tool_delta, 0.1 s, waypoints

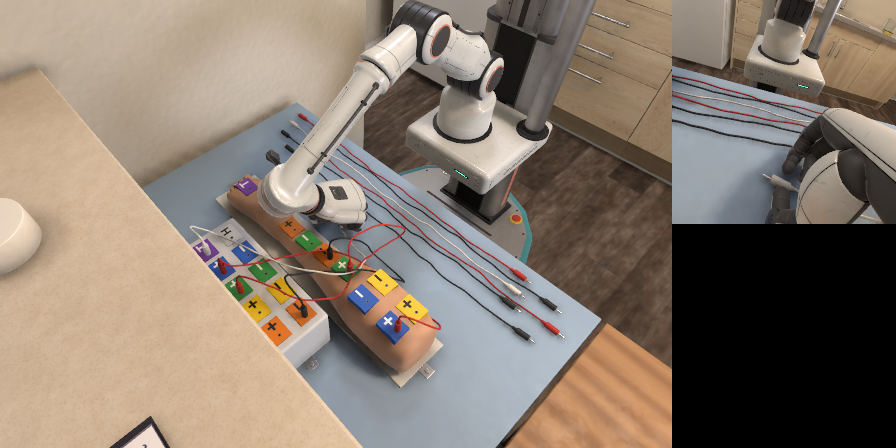R -32 859 696, -11 97 23, 91 1 41, 8, tips 25 46 155, 25 88 157, 8 62 105, -14 57 94, -31 55 85. Base. Camera 860, -3 79 62, 100 3 0

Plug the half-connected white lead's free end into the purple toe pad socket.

R498499507500500500495t500504500i500496500m500500500r500500499l500500500 B500500500
